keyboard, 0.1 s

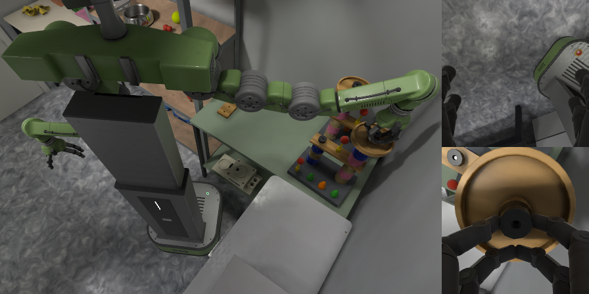R 532 798 541, 0 100 0, 98 0 -18, 27, tips 18 -21 146, 18 23 146, -18 4 140, -18 -5 140. L -791 1100 656, 0 100 0, 91 0 40, 126, tips 18 74 147, 18 -74 147, -18 -74 147, -18 74 147. Base. Camera 1942, -3 84 54, 100 3 0

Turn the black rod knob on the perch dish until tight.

R> a3 w1 e10 x15
